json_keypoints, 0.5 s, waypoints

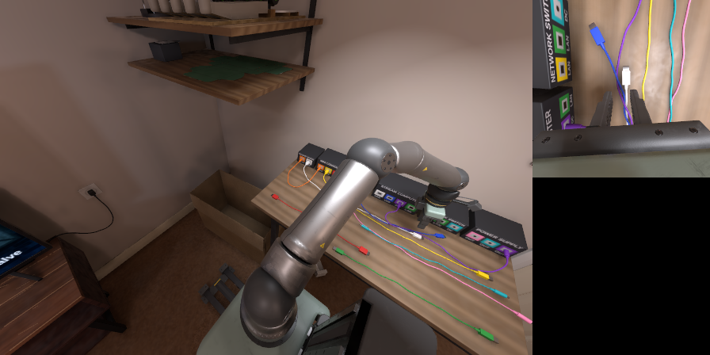R -266 -580 75, -17 -2 -99, -13 99 0, 25. Base. Camera -17 86 684, 44 -56 -70, -79 -61 0
{"arm": {"points": [-245.2, -577.2, 193.5, -262.7, -602.7, 75.3, -268.5, -557.5, 75.2]}, "base": [0.0, 0.0, 0.000]}

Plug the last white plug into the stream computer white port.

{"arm": {"points": [-273.1, -572.4, 176.8, -292.1, -596.8, 58.6, -295.2, -551.4, 58.5]}, "base": [-0.1, 0.0, 0.000]}
